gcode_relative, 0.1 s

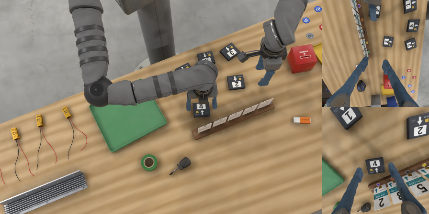R 495 -88 51, 0 -1 -100, 49 87 0, 84. L 569 110 206, 0 0 -100, -86 50 0, 46. Camera 889 -385 1257, -36 12 -92, 53 84 -10

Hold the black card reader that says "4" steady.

T2 G91 G1 X2.4 Y0.3 Z-0.9 A0.1 B0.3 C0.7 S46.4
